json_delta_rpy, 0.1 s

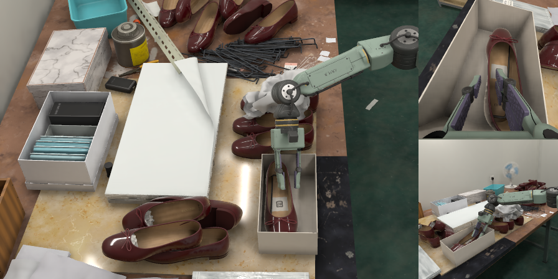R 831 70 53, -3 67 -74, 98 18 12, 30. Camera 807 1380 1465, 13 -72 -68, -99 -8 -9

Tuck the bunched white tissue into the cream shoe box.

{"arm": {"position": {"x": 0.0, "y": 0.0, "z": 11.5}}}
